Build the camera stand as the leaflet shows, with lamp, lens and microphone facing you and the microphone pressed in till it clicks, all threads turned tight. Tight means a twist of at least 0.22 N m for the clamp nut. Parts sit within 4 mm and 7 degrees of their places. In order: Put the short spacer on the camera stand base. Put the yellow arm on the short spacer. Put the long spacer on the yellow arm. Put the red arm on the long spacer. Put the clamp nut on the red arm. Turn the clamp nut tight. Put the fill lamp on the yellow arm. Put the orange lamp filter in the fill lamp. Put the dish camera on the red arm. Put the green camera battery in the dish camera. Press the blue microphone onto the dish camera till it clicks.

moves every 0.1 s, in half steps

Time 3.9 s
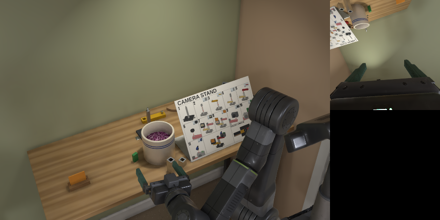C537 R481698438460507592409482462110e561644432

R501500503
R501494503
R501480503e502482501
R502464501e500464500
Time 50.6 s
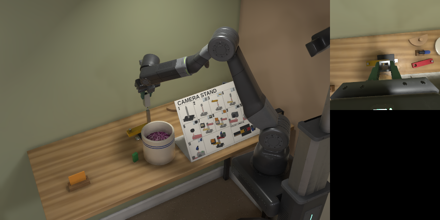C537 R462742599483593533589500546028e544647539

R507536495
R505534497501500498500
R504522498
R504516498
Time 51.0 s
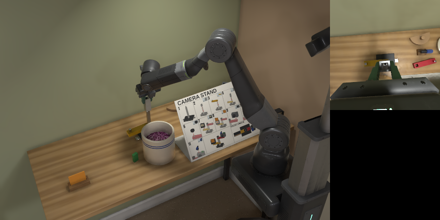C537 R463749599484593534589499546028e542648539

R504510498
R504504498
R503500500
hold
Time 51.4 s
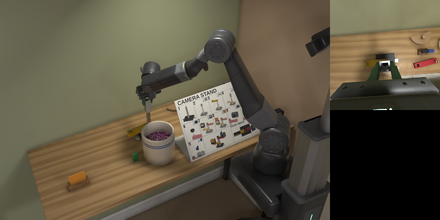C537 R463751598484593534589499546028e541649540

hold
R503518500
R503540500
R503556500
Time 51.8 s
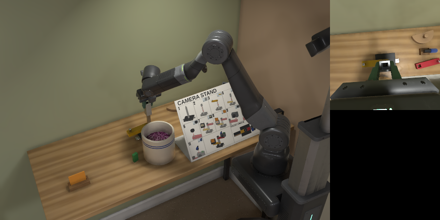C537 R463757599484593534589499546028e539650540

R504562498
R504560498
R504550498
R503534500
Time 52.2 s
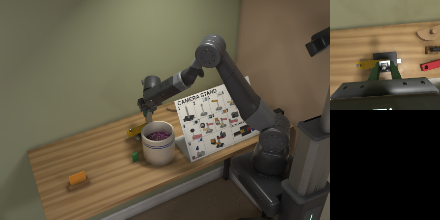C537 R463769598484593534589499546028e533655542

R503520500
R504508498
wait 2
R503500500
R503500500500500500514
hold
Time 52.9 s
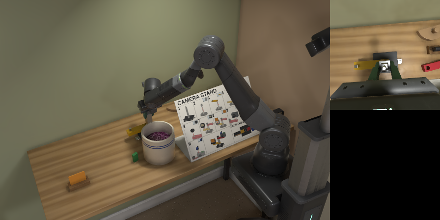C537 R463771599483593534589499546028e532656543

hold
hold
hold
hold
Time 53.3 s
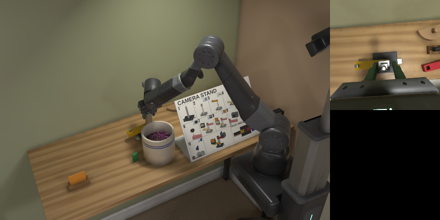C537 R463771599484593534589499546042e532656543

hold
hold
R506472489499502502516
R512446479498504503500
R520430475491512508500
